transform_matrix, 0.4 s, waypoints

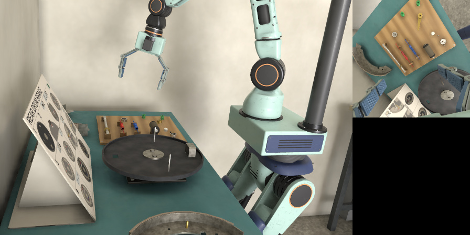R 418 -226 209, 20 -1 -98, -91 37 -19, 138. Base. Camera 631 1041 514, -26 -91 -32, -96 25 9
matrix: -0.360 -0.912 0.197 0.418 -0.931 0.365 -0.013 -0.226 -0.060 -0.188 -0.980 0.209; gripper: 0.138
base: 0.000 0.000 0.000

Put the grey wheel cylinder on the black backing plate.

matrix: -0.351 -0.911 0.216 0.414 -0.934 0.356 -0.014 -0.231 -0.064 -0.207 -0.976 0.204
